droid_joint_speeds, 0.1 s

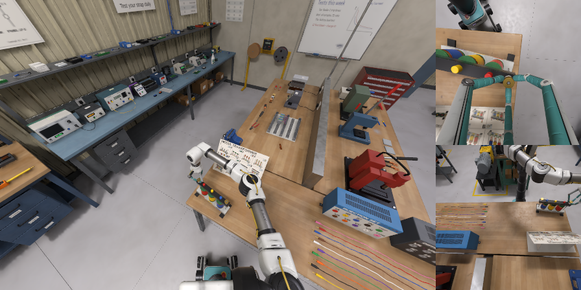R joints 85 0 -84 51 -98 91 -163, 606 128 176, 0 0 -100, 83 55 0, 23, tips 0 -18 200, 16 9 201, -15 9 201. Torso joints 491. Base. Camera 58 -5 1136, 68 -1 -73, -2 -100 0

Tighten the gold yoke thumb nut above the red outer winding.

[0.00, 0.02, 0.01, 0.04, 0.00, 0.00, 0.14, 0.95, 0.000, 0.028, -0.012, -0.034, -0.028, -0.019, 0.036, -0.020, -0.017, 0.000, 0.000, 0.000, 0.00]
